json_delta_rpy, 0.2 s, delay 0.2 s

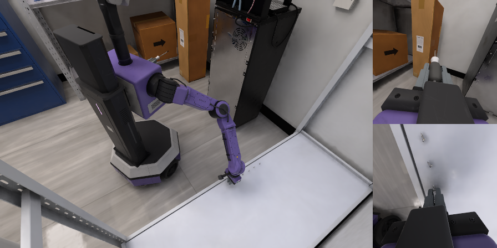R 125 -648 185, 0 1 -100, -39 -92 -1, 7. L 488 300 559, 100 0 0, 0 -100 -5, 29. Base. Camera -403 -727 1312, 51 41 -76, 60 -80 -3

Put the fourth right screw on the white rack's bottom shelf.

{"right": {"grip": 0.00}, "left": {"grip": 0.21}}
